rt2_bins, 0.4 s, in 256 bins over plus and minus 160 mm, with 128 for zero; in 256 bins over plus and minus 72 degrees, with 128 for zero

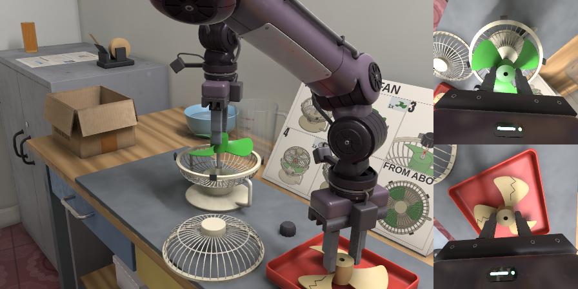R 580 -374 59, 0 0 -100, 100 -6 0, 37. L 535 -28 160, 0 0 -100, 64 76 0, 36. Base. Camera 141 -818 483, 41 84 -36, 90 -44 0

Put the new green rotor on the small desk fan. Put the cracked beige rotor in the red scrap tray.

0 128 128 123 128 128 128 128 128 128 127 128 128 128 255 128 128 128
